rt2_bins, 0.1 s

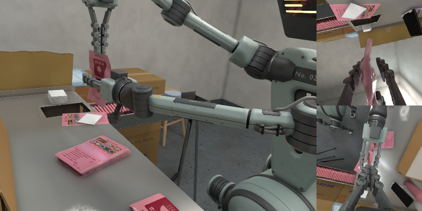R 613 -370 1019, 0 0 -100, 100 3 0, 2. L 615 -396 928, 7 -100 -2, 100 7 0, 44. Camera 891 308 1121, -56 -76 -34, -82 56 9

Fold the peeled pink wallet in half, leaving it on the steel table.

0 128 128 128 128 128 128 254 128 128 128 128 128 128 154
